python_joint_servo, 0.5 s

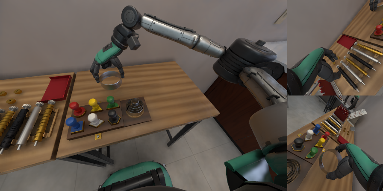R joints 100 32 -80 91 108 -67 -34, 512 15 124, 1 1 -100, 0 100 1, 84, tips 15 -2 124, 24 98 125, 6 96 125, -10 41 56, -21 41 51. L joints 97 106 -65 107 109 -74 -17, 417 474 203, 0 0 -100, -94 35 0, 42, tips 15 -18 124, 24 -76 125, 7 -75 125, -10 -41 66, -22 -39 59. Torso joints 179. Base. Camera 171 -23 397, 60 -21 -77, -26 -96 6
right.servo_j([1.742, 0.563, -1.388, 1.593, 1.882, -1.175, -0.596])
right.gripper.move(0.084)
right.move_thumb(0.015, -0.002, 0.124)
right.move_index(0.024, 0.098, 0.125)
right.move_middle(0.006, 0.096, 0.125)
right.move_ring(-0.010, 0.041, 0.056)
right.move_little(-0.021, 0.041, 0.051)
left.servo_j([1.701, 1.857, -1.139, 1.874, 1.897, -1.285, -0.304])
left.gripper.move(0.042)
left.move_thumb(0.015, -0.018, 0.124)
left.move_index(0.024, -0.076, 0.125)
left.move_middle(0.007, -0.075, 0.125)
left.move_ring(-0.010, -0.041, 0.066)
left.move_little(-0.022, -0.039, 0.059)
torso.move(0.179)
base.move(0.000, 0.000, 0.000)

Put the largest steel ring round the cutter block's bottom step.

right.servo_j([1.692, 0.923, -1.350, 2.047, 1.886, -1.144, -0.499])
right.gripper.move(0.070)
right.move_thumb(0.015, 0.014, 0.126)
right.move_index(0.023, 0.090, 0.127)
right.move_middle(0.006, 0.088, 0.125)
right.move_ring(-0.011, 0.043, 0.055)
left.servo_j([1.703, 1.857, -1.135, 1.874, 1.897, -1.289, -0.303])
left.move_thumb(0.015, -0.019, 0.124)
left.move_index(0.024, -0.075, 0.125)
left.move_ring(-0.010, -0.041, 0.065)
left.move_little(-0.021, -0.039, 0.059)
torso.move(0.178)
